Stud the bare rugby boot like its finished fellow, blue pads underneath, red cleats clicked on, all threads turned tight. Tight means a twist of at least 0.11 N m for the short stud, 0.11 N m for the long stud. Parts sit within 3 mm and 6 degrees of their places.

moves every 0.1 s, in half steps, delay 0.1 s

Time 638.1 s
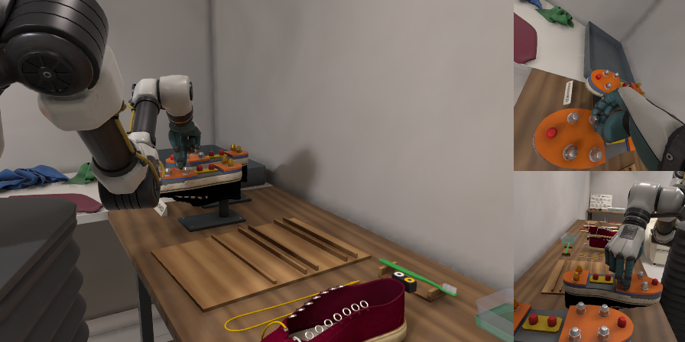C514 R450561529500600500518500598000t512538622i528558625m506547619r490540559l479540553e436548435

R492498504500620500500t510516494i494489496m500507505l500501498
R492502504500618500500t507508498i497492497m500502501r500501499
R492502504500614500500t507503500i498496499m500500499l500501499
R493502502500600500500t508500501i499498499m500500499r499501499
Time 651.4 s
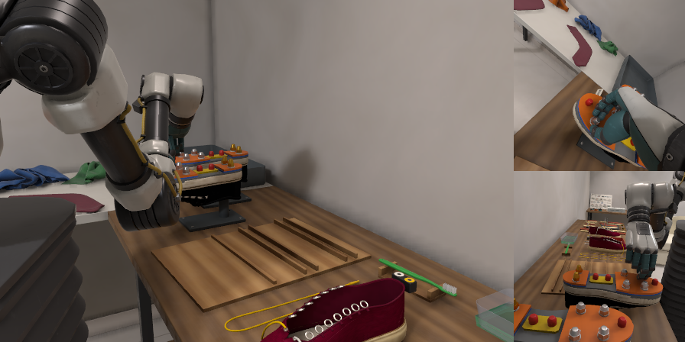C514 R444561513500600500447500585014t515530624i523558625m506558625r490540566l479539559e452555428

Rt506547474i496479490m498479488
Rt507549469i496478489m498478486r500500497l501500497
R497496501502508501500t506547470m498476486r500500497
R496496501500544500500t505544474i492485493m497477487l501501498
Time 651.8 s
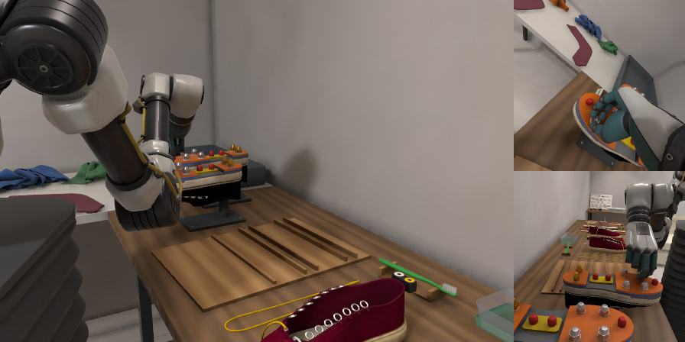C514 R444561513500600500449500586007t517534623i526554623m507558624r490540562l479539556e452555427

R497496501500584500500t503538480i495486494m498482491r500500497l500500498
R499496502500606500500t503532486i496490496m499485493l500500498
R500498500500612500500t504526489i497494497m498487494r500501497l500500498
R501498498501616498500t506519494i498499500m496490496r500501497l500501498
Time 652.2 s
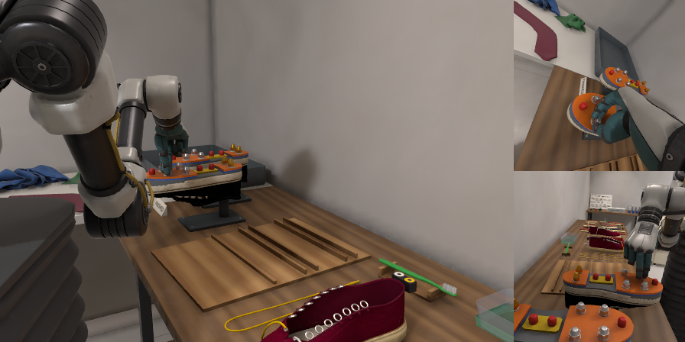C514 R444561513499600500511500599008t511534623i523553623m509560625r490540559l479540554e435557424

R503498499499618497500t508512497i500502501m497492497l500501498
R503498497499622497500t510511497r500501498l500501498
R503498497498622499500m498489495
R503498497499622497500t511514496i499500500m499486494r500501499l500501499
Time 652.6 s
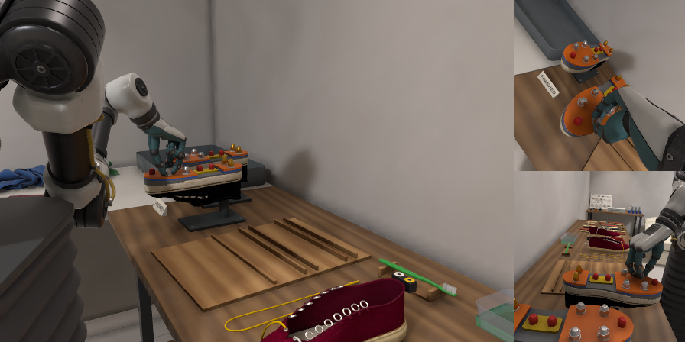C514 R444561513499600500580501560009t513534624i524556624m506561626r490541557l478541551e421551428

R501498496499618497500t508519493i498495497m500484492r499502499
R503498492499584497500t504523491i498493497m500482491
R502496488t501521491m499481490
R500496487498510499500t498523489i499494497m498484492
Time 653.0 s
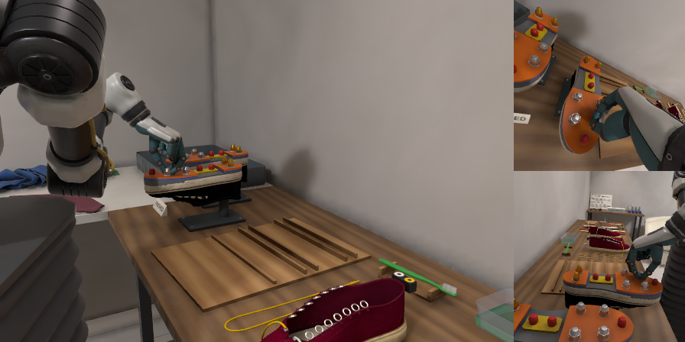C514 R445561514500600501600500507000t522542622i522552623m508559625r490543556l478542551e420543436

Rt495514493i499494498m498486494
Rt493510496i499492497m499489495
Rt494508497i499493497m499490495
R493496491499500502500t492499501i499498499m499496498r500499502l500499501
Rt490486504i500505500m499504500r500498507l501498506
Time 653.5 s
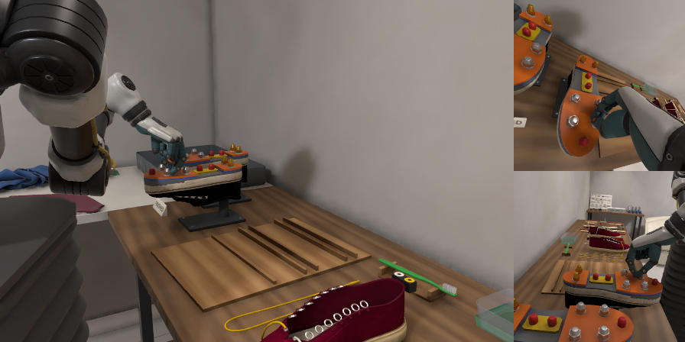C514 R445561514501600501600499505000t526549619i523556625m507557625r490543556l478542551e420542437

Rt489480505i500508500m500507500r500498506l501498505
Rt488479505m500508500
Rt487477506m500505501r500500502l500500502
Rt487483503i500501501r500500502
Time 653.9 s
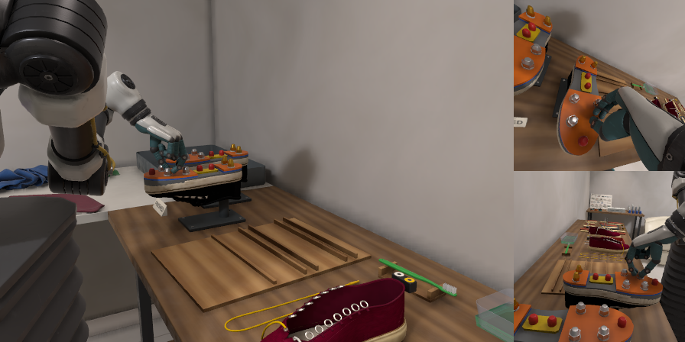C514 R444560513500600501600500505016t519534623i523564625m507565625r490541562l479540556e420542436

Rt496495501l500500502
R500496500500498500500t501502500r500500502
R501494498500496500500t504505500m500499500r500500502l500500502
R499488497500490500500l501500501
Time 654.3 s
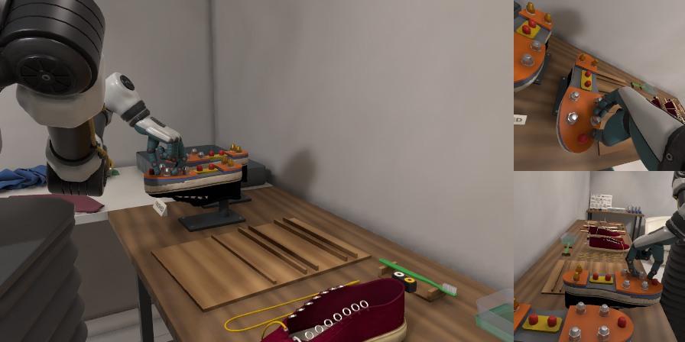C514 R444561513500600500600500506025t513526625i523565626m506565626r490541564l478539558e420542436

R497482497500480500500r500499501l501500501
R497476497500474500500
R499474497500478500500
R499476497500486500500
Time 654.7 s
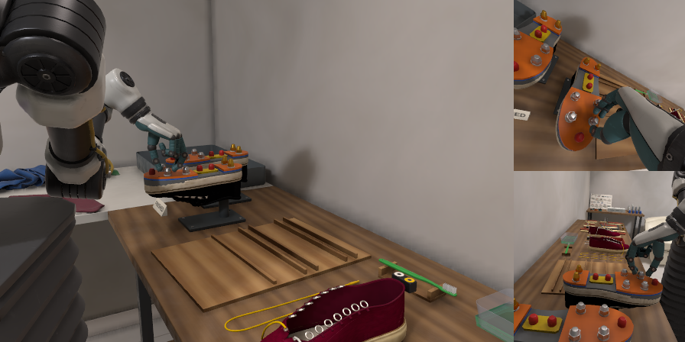C514 R444557513500600500598500519022t515528625i523565626m506565626r490540566l479539559e420544435

R500478500500484500500
R502482501500476500500
R506488500500460500500
R510492502499446502500
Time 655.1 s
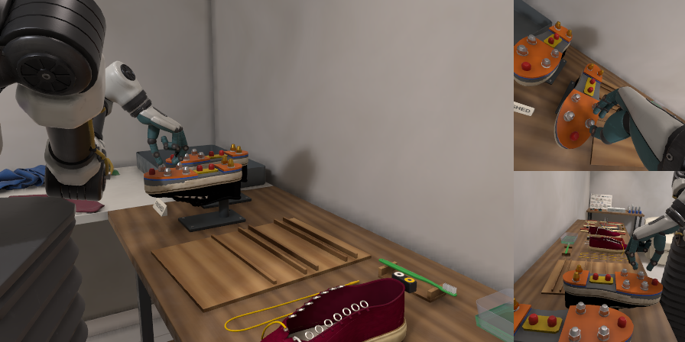C514 R445554513500600500594500534022t515528625i523565626m506565626r490540566l479539559e420545434

R514494503499436502500
R515494505502432501500
R515496505502430501500
R516494504502430501500
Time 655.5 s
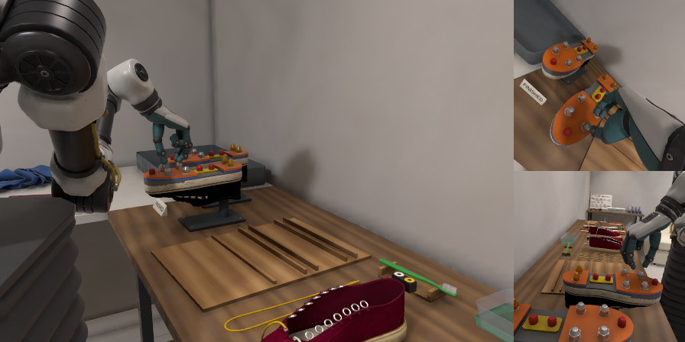C514 R448554514499600500570501571022t515528625i523565626m506565626r490540566l479539559e427550431

R516496504501428503500
R514498503502428501500
R514500503500430500500
R511500504500430500500
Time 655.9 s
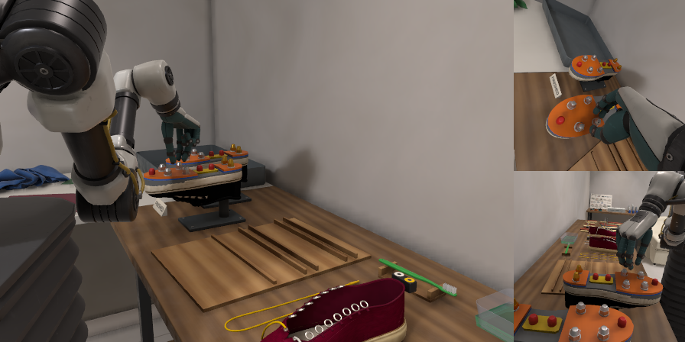C514 R451554515498600499527501596022t515528625i523565626m506565626r490540566l479539559e440553430

R511502504500430500500
R510506502502430501500
R509508499502434501500
R508506496502442501500
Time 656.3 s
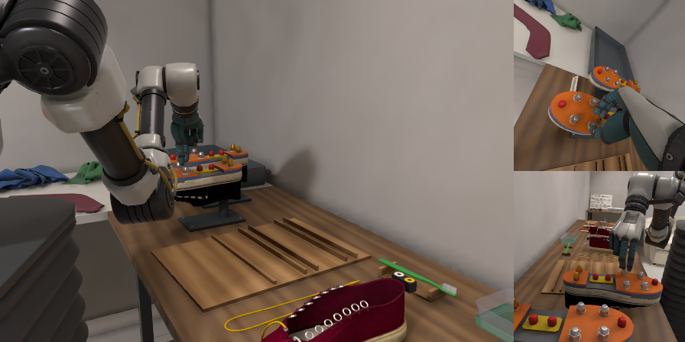C514 R454555516499600499484501599022t515528625i523565626m506565626r490540566l479539559e452553430

R505504498503456499500
R503504499503472499500
R500510500502488501500
R499514497
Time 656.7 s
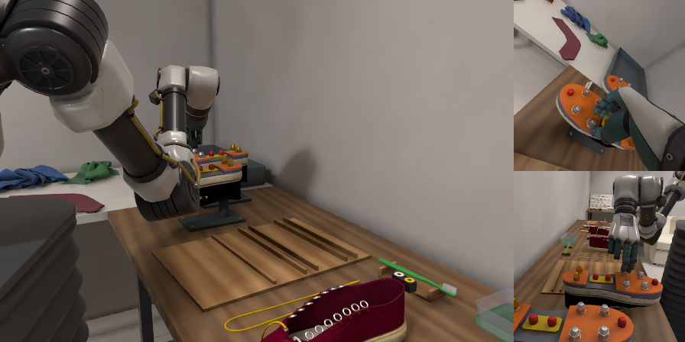C514 R455557516501600500453500588022t515528625i523565626m506565626r490540566l479539559e461551430

R499516497
R499512497500500500500
R498506499
R497502497
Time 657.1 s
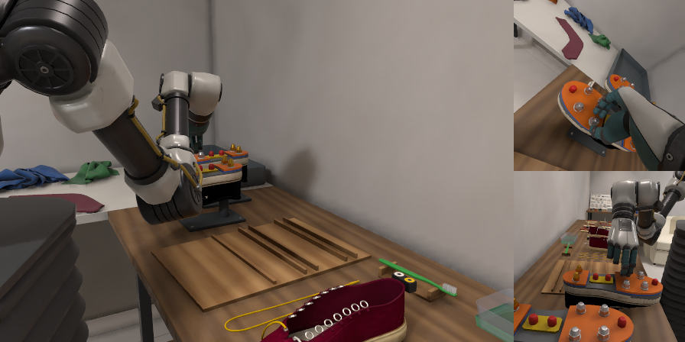C514 R456560516500600500452500588022t515528625i523565626m506565626r490540566l479539559e462552428

hold
hold
hold
Rt500507500i500494500m500494500
hold
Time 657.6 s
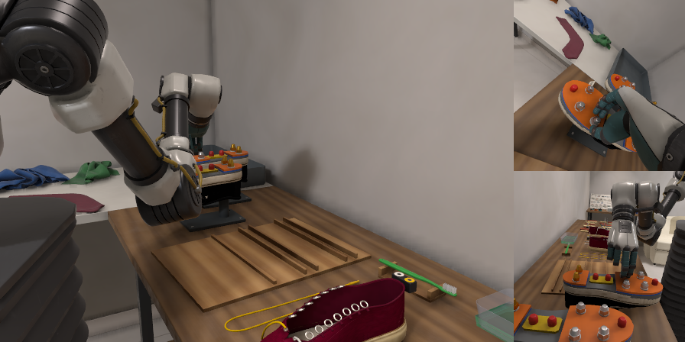C514 R455561516500600500452500588021t515528625i523564626m506564626r490540566l479539559e461552428

Rt500507499i500494499m500494499
R498496499t501508497m500498498
Rt501515495i499495498m499495497r500500497l500500497
Rt502519493i499493497m499493496
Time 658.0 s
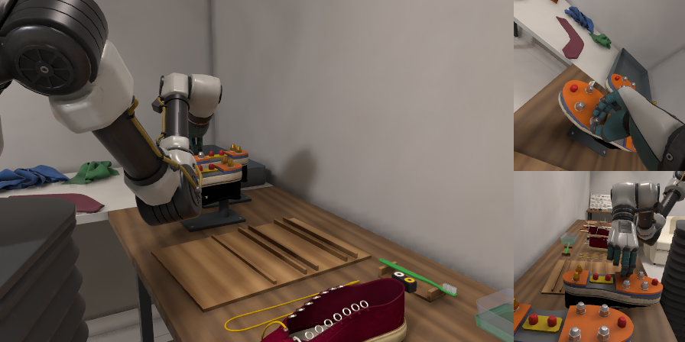C514 R455561516500600500452500588012t515533625i524559625m506560625r490540565l479539559e461552428

R498496499500516500500t502524491i498490496m499491496r500500497
R498496499500556500500t503529487i498487495m500489495r500500497l501501498
R497494501502594501500t504531485i497486494m500489494l501501498
R497494501503610499500t505530486m500490495r500500497l501501498
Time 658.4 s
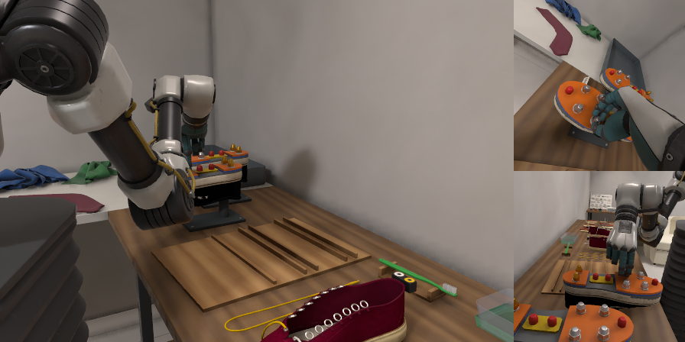C514 R456561516499600500484500599008t512535624i524558625m506558624r490540561l479540555e454555427

R497494501501614498500t507528487i497488495r500501497l500500498
R498494499500616500500t510527488l500500498
R500494500500618500500t512526489i498490496m499489495r500501497l500500498
R500494500499620497500t514521492i498493497m499490495l500501498
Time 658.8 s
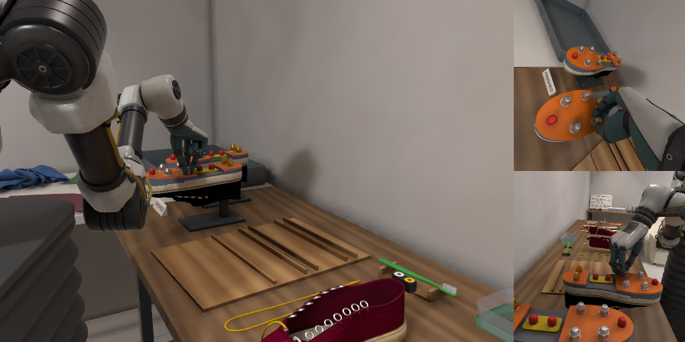C514 R455561516498600500559501581007t508536623i523557624m506559624r490541558l479541553e435554428

R498494499499622497500m499491496r500501498
R498494499499620497500t515520493l500501499
R498492499501610498500t516521492i498492497r500501499
R498492499501570498500t517522491i498490496m500491496r500502499
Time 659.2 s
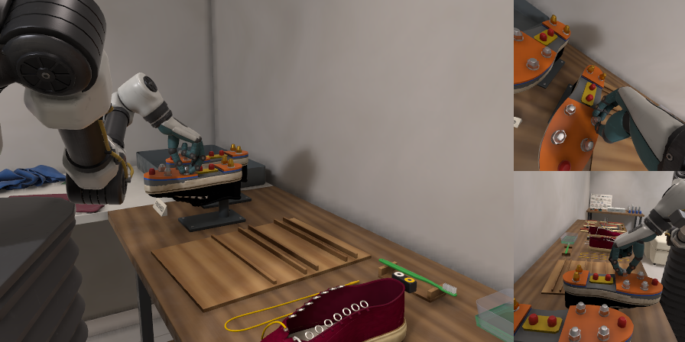C514 R455561516499600500599501513006t507537623i523558624m505558624r490542556l478542551e428543438

R498492499501530498500t518523491i498489496
Rt520522491
Rt511521492i498491497
hold
Rt510517494i498493497m500493496r499500501
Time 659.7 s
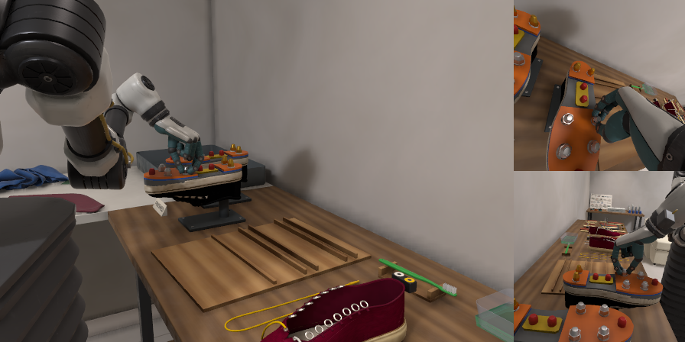C514 R455561516500600500600500501005t506538622i525558625m506559624r490543556l478542551e428540440

Rt510504499i499500499m500500499r500498504l500499501
Rt510492502i500507501m501507501r500498508l500499504
Rt509488502i500509501m501508501r500498508l501498507
Rt510488502i500509501m501508501
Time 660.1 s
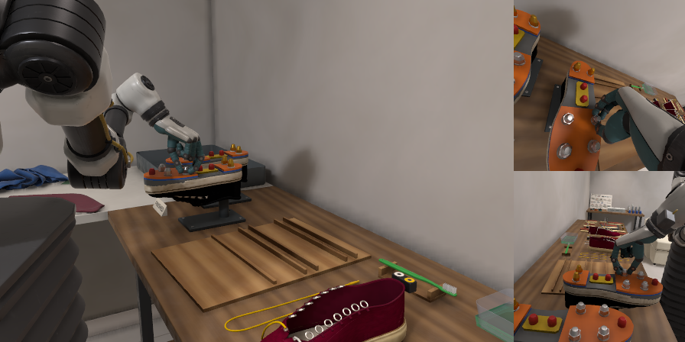C514 R455561516500600500600500501014t510533623i525562625m506562625r490541561l478541554e428540440

Rt504493501i499505501r500499503
Rt501498500i499501500m500501500l500500502
hold
R499494497t499501500
R499492497
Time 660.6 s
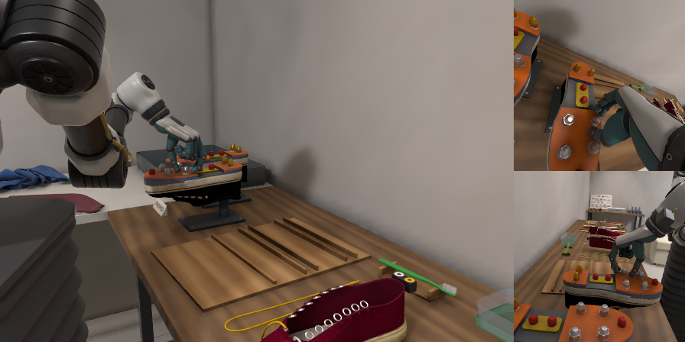C514 R455561516500600500600500500027t516526624i524567625m507568625r490540566l479540559e428540441

R499486497
R499480497
R499474497
R499474497
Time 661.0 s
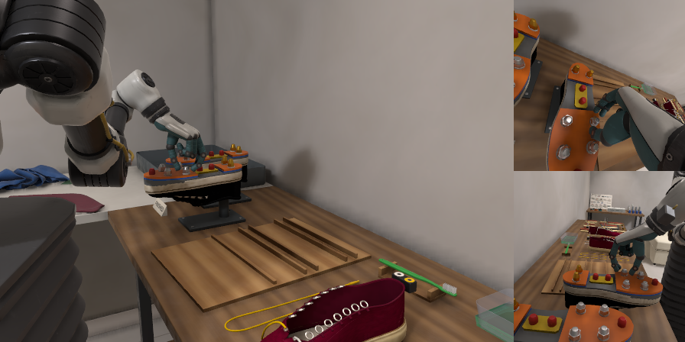C514 R456559516500600500600500500027t515526624i524567625m507568625r490540566l479540559e428539441

R497470497500496500500
R496466494503492499500
R490460481503478499500
R484456462500462500500
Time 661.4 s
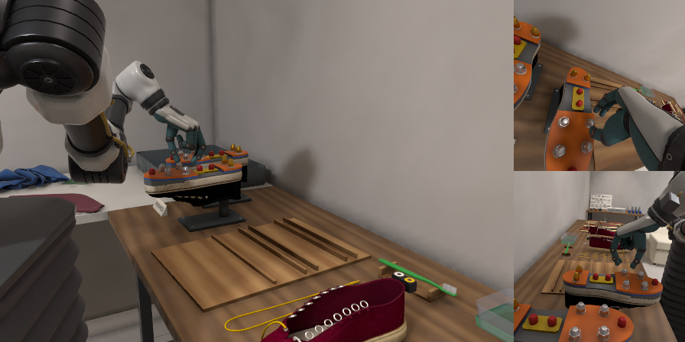C514 R455553516500600501600500503027t515526624i524567625m507568625r490540566l479540559e428538442

R480450450498450499500
R478450443498446499500
R480458448498452499500
R485468460498462499500
